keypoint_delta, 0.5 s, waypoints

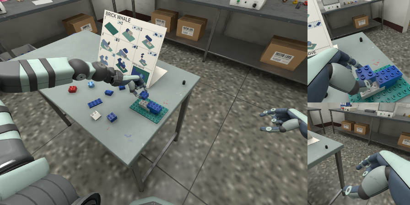R 348 378 245, -64 70 31, 43 -1 90, 28, tips 12 11 104, 13 67 106, 5 37 62, -8 34 55. L -48 445 433, 52 78 -34, -55 0 -84, 17, tips 13 -19 104, 12 -59 105, 5 -37 56, -9 -35 50. Base. Camera 1331, 0 76 65, 100 0 0

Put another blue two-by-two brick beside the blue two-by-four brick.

R501501501497499496501499504t500500500i499501500m500500500r500500500 L499513501506499509490499483t500495499i501506499m500500500r500500500 B500500500
